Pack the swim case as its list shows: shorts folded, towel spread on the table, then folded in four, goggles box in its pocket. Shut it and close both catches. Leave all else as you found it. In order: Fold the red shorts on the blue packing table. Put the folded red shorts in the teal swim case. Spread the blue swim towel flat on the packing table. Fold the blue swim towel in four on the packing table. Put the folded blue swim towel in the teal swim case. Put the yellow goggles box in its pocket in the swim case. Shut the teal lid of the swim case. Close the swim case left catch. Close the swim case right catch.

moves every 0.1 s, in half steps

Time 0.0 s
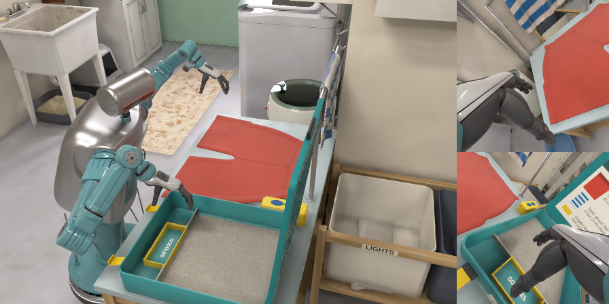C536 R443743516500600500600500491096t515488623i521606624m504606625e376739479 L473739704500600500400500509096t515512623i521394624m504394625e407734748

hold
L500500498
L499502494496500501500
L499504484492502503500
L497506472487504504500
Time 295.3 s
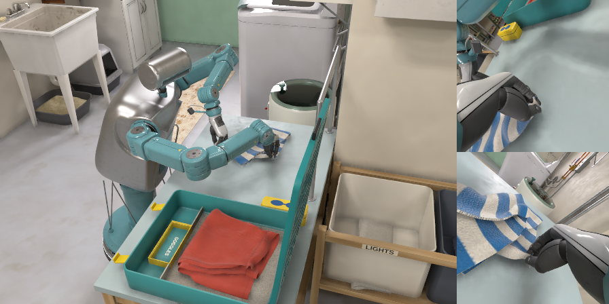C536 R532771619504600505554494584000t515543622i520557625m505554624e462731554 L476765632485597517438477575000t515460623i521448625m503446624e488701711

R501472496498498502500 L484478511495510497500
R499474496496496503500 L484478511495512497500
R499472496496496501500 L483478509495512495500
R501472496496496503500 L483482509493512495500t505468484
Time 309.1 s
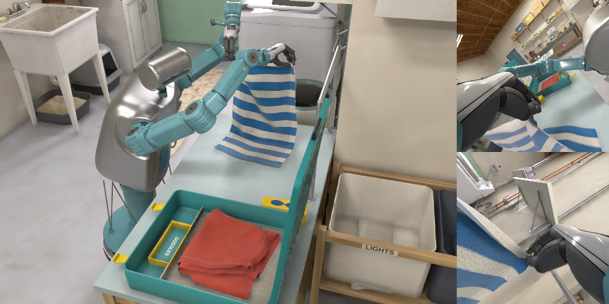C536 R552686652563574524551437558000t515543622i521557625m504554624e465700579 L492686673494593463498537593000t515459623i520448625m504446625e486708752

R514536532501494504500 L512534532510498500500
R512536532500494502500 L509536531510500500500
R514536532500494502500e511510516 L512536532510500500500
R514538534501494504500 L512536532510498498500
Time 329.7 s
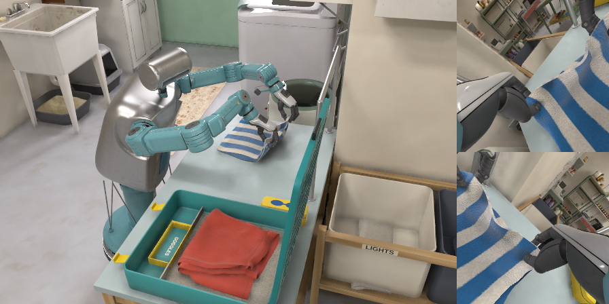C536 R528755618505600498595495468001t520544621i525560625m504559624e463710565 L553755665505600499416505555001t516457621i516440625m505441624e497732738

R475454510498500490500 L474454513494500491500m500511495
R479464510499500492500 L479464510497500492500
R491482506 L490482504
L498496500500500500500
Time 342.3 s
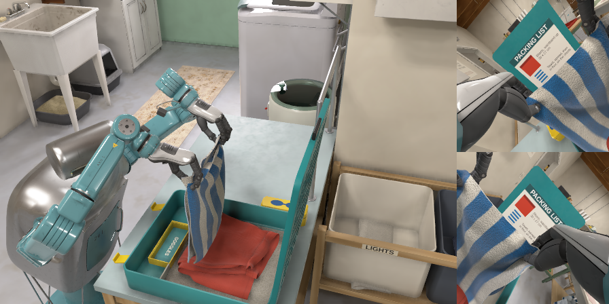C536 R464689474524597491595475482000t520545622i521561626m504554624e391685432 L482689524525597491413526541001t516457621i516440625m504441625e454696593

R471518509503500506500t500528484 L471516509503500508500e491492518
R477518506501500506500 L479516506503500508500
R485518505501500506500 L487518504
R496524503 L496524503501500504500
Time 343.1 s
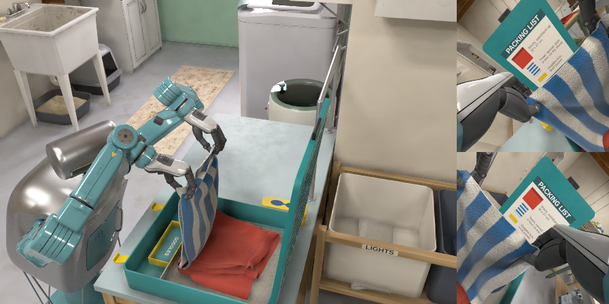C536 R461699475520598493596479482000t520545622i521561626m504554624e391689427 L478699525520598493411521542001t516457621i516440625m504441625e454698599

R517530493 L517530493
R521530492 L521530492
R525530492 L525530492
R531530491 L531528491
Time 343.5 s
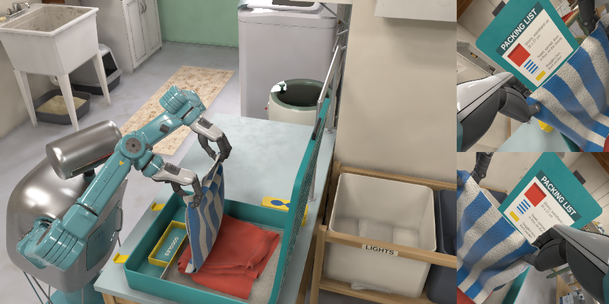C536 R465705473520598493596479482000t520545622i521561626m504554624e393692425 L482705524519598493411520542001t516457621i516440625m504441625e456701600

R532528488 L532528488
R534528488 L534528488
R536528488 L536530488
R536528486 L536528488
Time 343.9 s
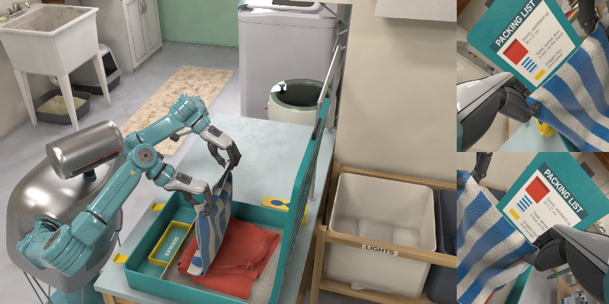C536 R472711471520598493596479482000t520545622i521561626m504554624e397696425 L490711521519598493411520542001t516457621i516440625m504441625e458705599

R536528488 L536528488
R534528488 L534528488
R534528488e510512500 L534530488
R532530488 L532530488500500498500
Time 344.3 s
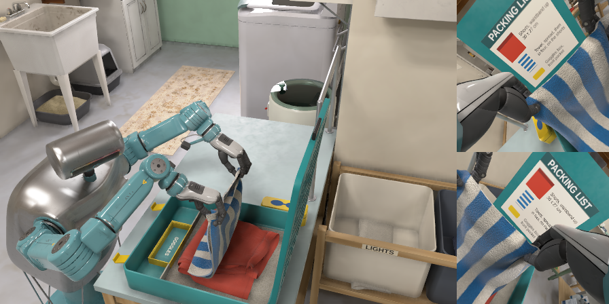C536 R480718468520598493596479482000t520545622i521561626m504554624e400700425 L497718519519598493411520542001t516457621i516440625m504441625e460709597

R529530489 L531530489
R529530489500500498500 L529530491
R529530489 L529530491500500498500
R531530491500500498500 L529530489
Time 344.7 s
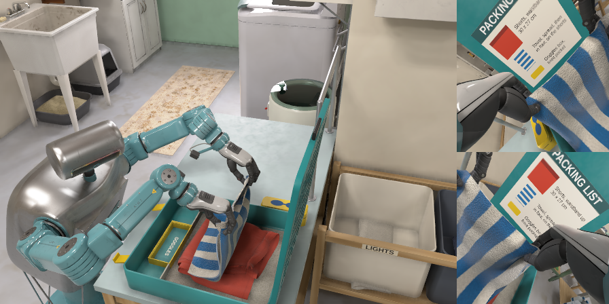C536 R486724466520598493596479482000t520545622i521561626m504554624e402703424 L504724516520598493412521542001t516457621i516440625m504441625e462713596

R531530491 L529530489498500498500
R529530489500500498500 L529530489498500498500
R529530489 L531530491
R529530489500500498500 L529530489500500498500
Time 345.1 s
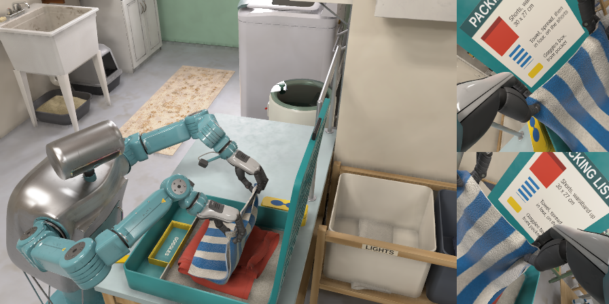C536 R492730464521597493596478482000t520545622i521561626m504554624e405707425 L510730514521597492412522542001t516457621i516440625m504441625e464717594

R529530491500500498500 L529530491
R529530491e511514504 L529530491500500498500
R527528489500502498500e507510503 L527528491
R517518493 L517518493500500498500
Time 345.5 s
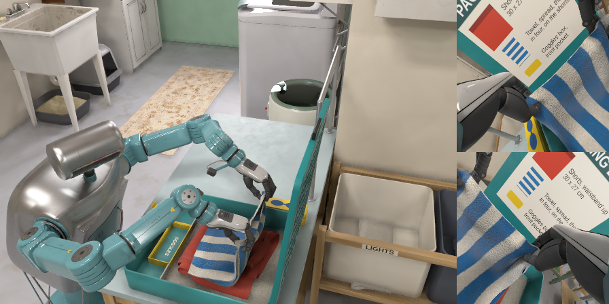C536 R499737462522597492595477482000t520545622i521561626m504554624e407710425 L516737512522597492412523541001t516457621i516440625m504441625e465721592

R506506499500500498500
hold
hold
hold
hold
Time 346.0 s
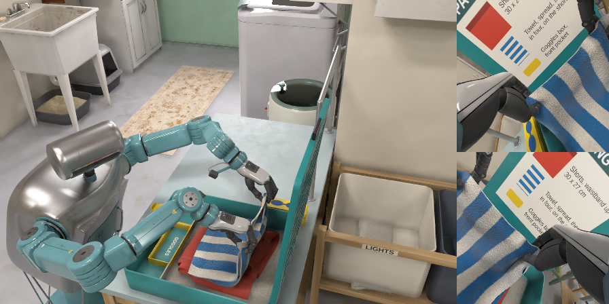C536 R499738461523597492595476482000t520545622i521561626m504554624e408711425 L517737512523597492412524541001t516457621i516440625m504441625e465721592

L500500502
hold
L500500502
hold
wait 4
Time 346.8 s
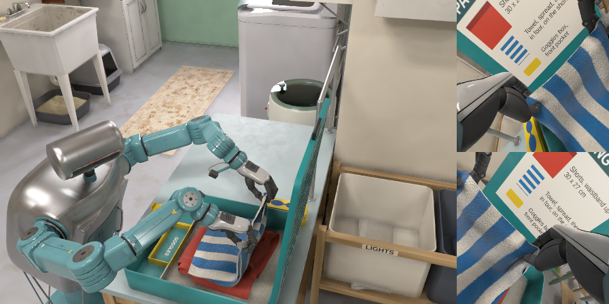C536 R499737461523597492595476482000t520545622i521561626m504554624e408711425 L517738512523597492412524541001t516457621i516440625m504441625e465721592

R485502507 L485502505
R469504511 L471504509500500498500
R463504510 L464504512
R465506510500500498500 L463506510498500498500
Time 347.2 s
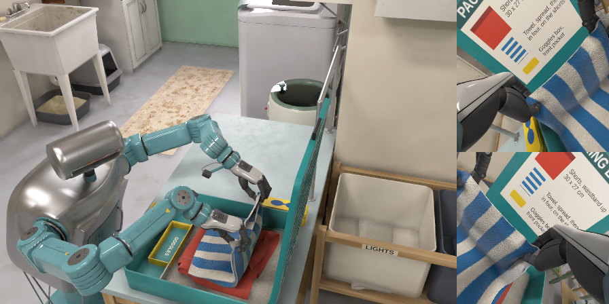C536 R493738463524597492595475482000t520545622i521561626m504554624e405711423 L511738514524597492412525541001t516457621i516440625m504441625e465722596

R467510510 L465510510
R467512510 L467512510
R467512510498500500500 L469512509500500498500e495498519
R467514508498500498500 L469514509
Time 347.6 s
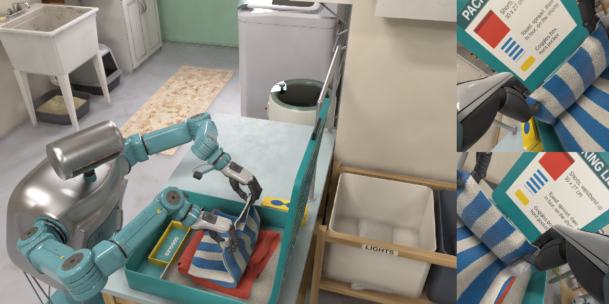C536 R487741465525596491595474482000t520545622i521561626m504554624e403711420 L504741516525596491413527541001t516457621i516440625m504441625e464723600

R469514509 L467514510
R469516509e488500488 L469516507500500500500
R469518509500502500500e488500488 L469518507500500498500
R469518509500502498500e490502490 L469520509
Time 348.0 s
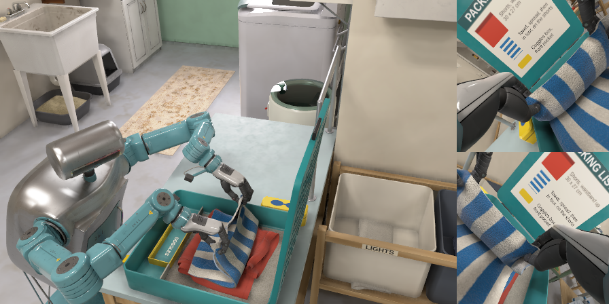C536 R480744467526596491594473482000t520545622i521561626m504554624e400711417 L497744518527596491413528541001t516457621i516440625m504441625e463724603

R471522509500500498500e490502490 L471524509500500498500
R471526507 L471526509
R471528507500500498500 L471528509500500498500
R473528507 L473526507
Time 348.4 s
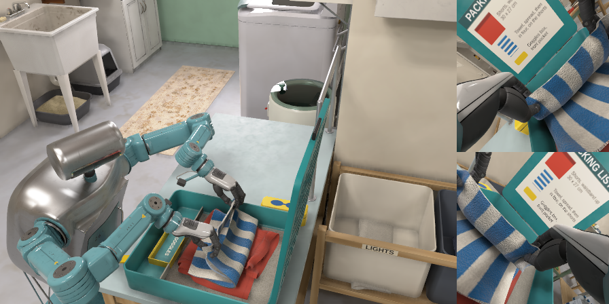C536 R474750469528596490594471482000t520545622i521561626m504554624e399713415 L491750520528595490414530541001t516457621i516440625m504441625e463726606

R475528508498500498500 L475528506
R477526508 L477526506500500498500
R479524506 L479524506
R480520503500500500500 L481520505
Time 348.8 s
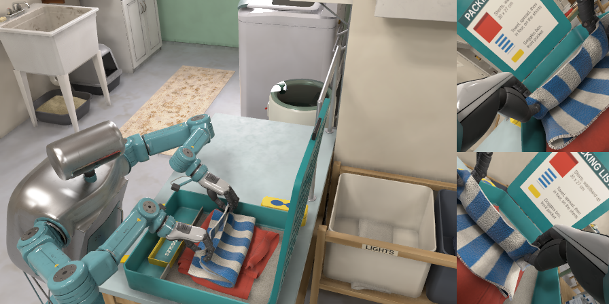C536 R469755470529595490594470483000t520545622i521561626m504554624e398715414 L487755521529595490414531541001t516457621i516440625m504441625e463729607

R483520505500500498500 L483520505500500500500
R483520505 L483520505
R485518505 L485520505500500498500e497500507
R486518502 L487518504e497500507
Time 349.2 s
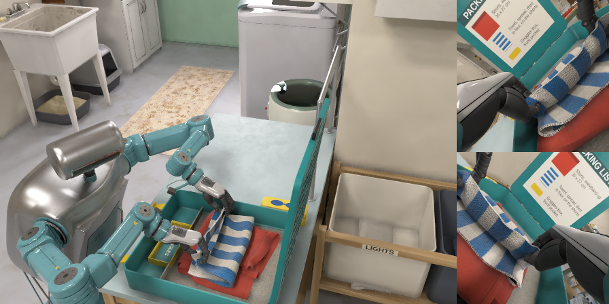C536 R466759471529595489593469483000t520545622i521561626m504554624e398716413 L483759522530595490414532541001t516457621i516440625m504441625e463730608

R486516502500500498500 L486514502e500506502
R490516502 L490516502500500500500
R494510501 L494510501
hold
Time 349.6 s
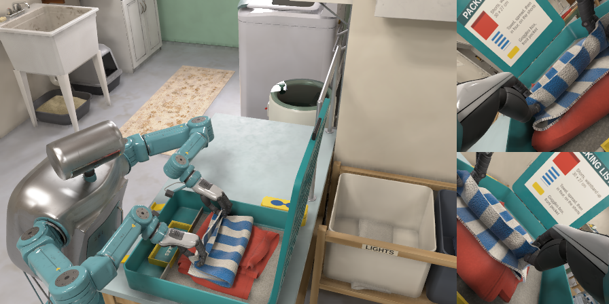C536 R464761472530595489593468483000t520545622i521561626m504554624e398718413 L481762522530595489415532541001t516457621i516440625m504441625e463732609

hold
hold
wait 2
R498504502t500524487i499476489m500494497 L498502500t503479490i504521491m501509496
R496506503t498507496i499489495m500503500 L496506501t501494497i504511495m500501498
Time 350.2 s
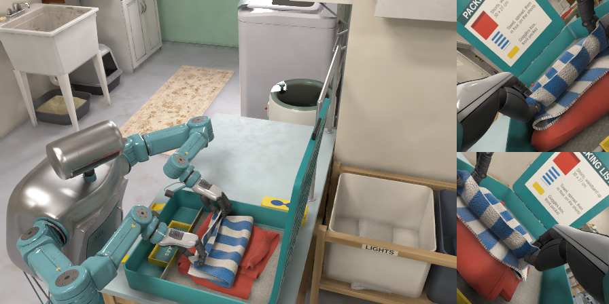C536 R464762472530595489593468483000t519545622i518562626m504554623e398718413 L481762522530595489415532541002t518457621i520440625m504441625e463732609

R494506501t496486501i501503498m500513501 L494506501t499513503i503495500m500492500
R494502501502502502500t495479502i503508499m500512501 L494502501500500502500t496520503i500490500m500489500
R494500501503502504500t494476502i503509500m500516502 L494500501501500504500t496522503i500488500m500489500
R494498503503500504500t497484501m500509501 L494498503501500504500m500494501
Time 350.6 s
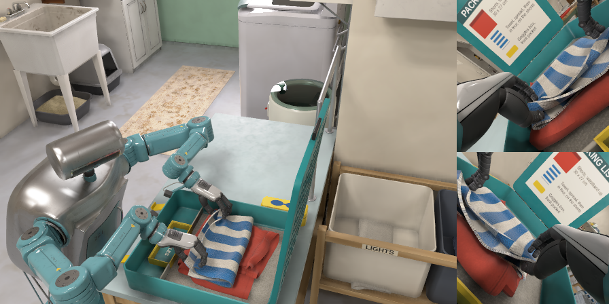C536 R462763472529595490594470482029t515525624i521569625m504569625e398718413 L480763522529595490414530541031t515476624i521430625m504430625e463732609

R494498503501500504500t499495501m500505501 L494498503503500504500t500505500i500497500
R492500503501500506500i500501500 L492500503503500506500t500499500
R490500504503500508500i499499500m500499500 L490500504503500508500m500501500
R489500504504500510500 L489498504504500510500i500501500
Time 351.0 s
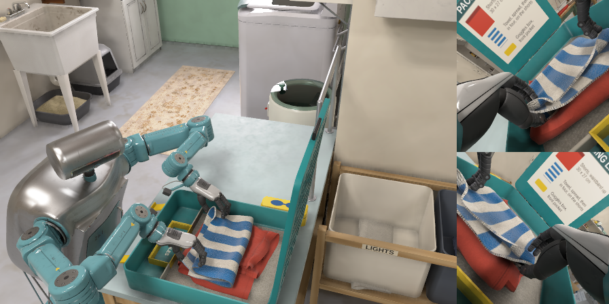C536 R460762473524597492595475481034t515522625i521571625m504571625e398718413 L478762523524597492413526541033t515477624i521429625m504429626e463731609

R485498505504500511500 L485498505504500511500
R483498507504500511500 L483498505504500511500
R481498505504500511500e494486501 L481498507504500511500
R483498505504500511500 L483498507504500511500
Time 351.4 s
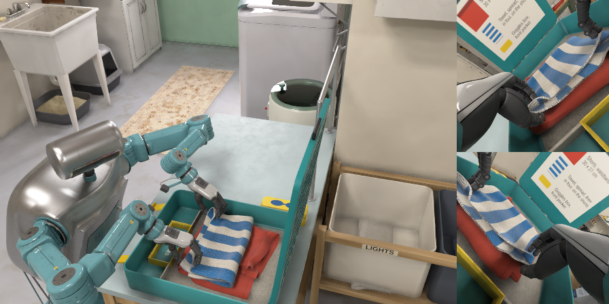C536 R456762474516599494597483481033t515523625i521570625m504571625e398716413 L474762525516599494411517542033t515477624i521429625m504430625e463730608

R485496505504500511500 L485496505504500511500
R489496506504500511500 L490496504504500511500
R492492503503500508500 L492492501503500508500
R496486503501500506500 L494486501501500506500
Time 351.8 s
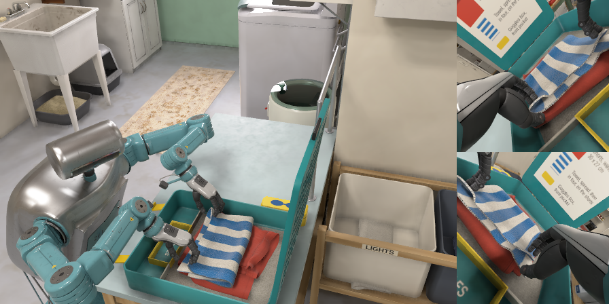C536 R454761475509600497598490480033t515523625i521570625m504571625e397715413 L471761525510599497410510543033t515477624i521429625m504430625e463729608

R498478500501500506500 L498478500501500506500
R500472500 L500474502
R500470498 L500470500
R502468498 L502466498
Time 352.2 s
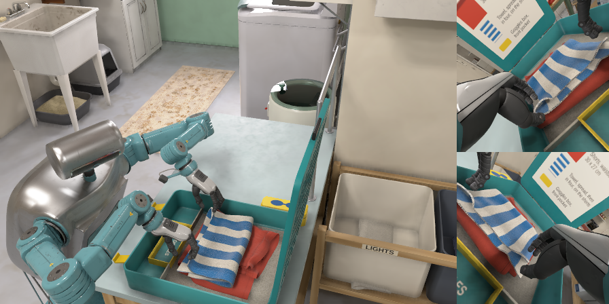C536 R454755475507600497598492480033t515523625i521570625m504571625e396712414 L471755526507600497410508542033t515477624i521429625m504430625e463726607

R506462499500500498500 L506462497500500498500e497476496
R510458498 L508460499e495472495
R511454496500500498500 L512454498500500498500
R513448494500500498500 L515448495500500498500
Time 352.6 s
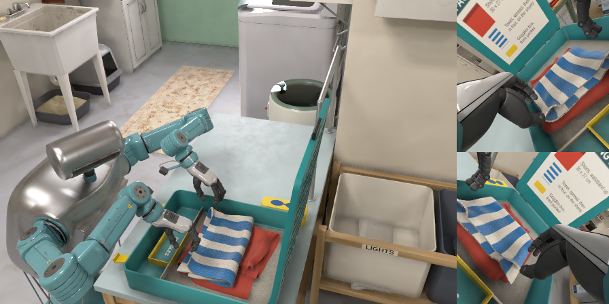C536 R456746474509600497598491480033t515523625i521570625m504571625e395709415 L473746525509600497410509542033t515477624i521429625m504430625e462721606

R517446493500500498500e494474511 L517444493499500496500
R517446495500500498500 L517446493
R511466496 L511466496
hold
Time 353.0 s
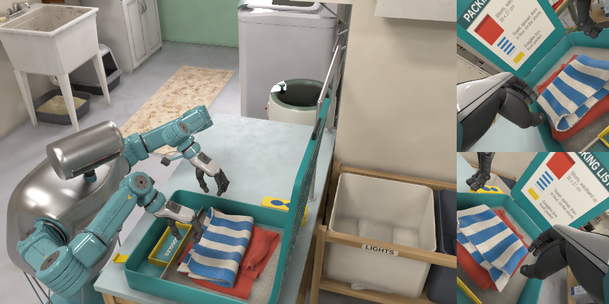C536 R459737473510600497598490480033t515523625i521570625m504571625e394705416 L476737524510599497410510542033t515477624i521429625m504430625e461717604

R502500500
L500500500
hold
R498498498500498498500t500496499i500505500m500505500 L504500501498496500500t500506500i500494500m500494500
R497498494502498498500t500492499i500509500m500509500 L511500504498490500500t500512500i500488500m500488500
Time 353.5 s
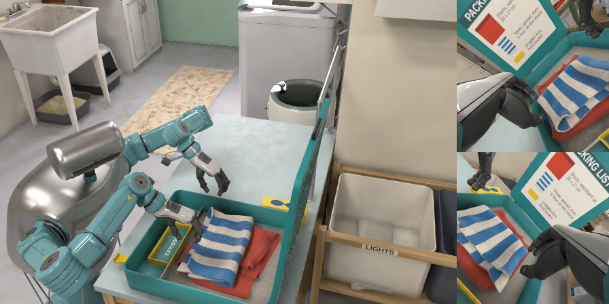C536 R458737473510599497598489481037t515521625i521572625m504573625e394705416 L477737524510599496409511541037t515479624i521427625m504427626e461717604

R496496490504498497500m500508500 L517500507496486499500t500517500i500484500m500483500
R496496489504498497500 L522500508496484499500t500517500i500484500m500484500
R496494487506496497500 L524500510496480501500
R494494487506496497500 L526500512496478501500
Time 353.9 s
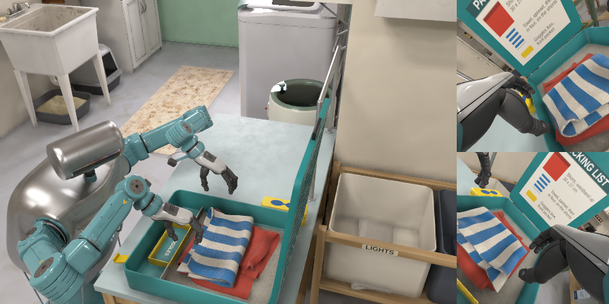C536 R458736471513599501598488483049t515515624i521579625m504579625e392706413 L481737526510599495405512528073t515497624i521409625m504409626e461717604

R493494483506496497500 L528500511496476499500
R493492483506496497500 L531502513494474499500
R493492483508494497500 L533500513494474499500
R493492483508494497500 L533500513494472499500e496488501
